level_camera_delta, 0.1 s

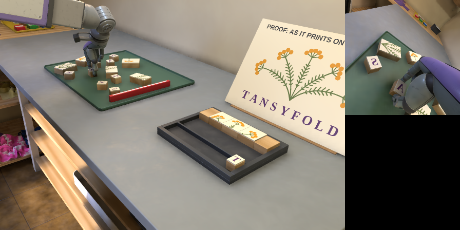R -289 415 1156, -1 100 0, -51 0 86, 12, tips 15 25 123, 15 69 123, 7 36 87, -9 31 78, -19 32 70. Base. Camera 443, 1 46 89, 100 -2 0

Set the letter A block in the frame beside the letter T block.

R500500500500500500488t501507498i501495499m500500500r500500498l500500500 B500500500
